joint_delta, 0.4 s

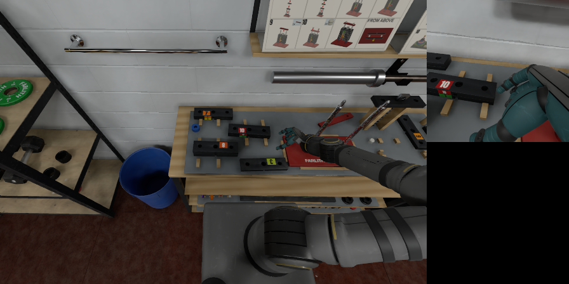R joints 98 54 62 128 15 6 -38, 433 -109 143, 16 59 -79, 95 -32 -5, 45, tips 13 0 105, 13 79 106, 5 36 62. Torso joints 587. Base. Head 0 57. Camera 10 157 786, 54 0 -84, 0 -100 0

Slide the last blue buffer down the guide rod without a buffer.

R246517463406518488547499t500501500i500499500m500500499 B500500500
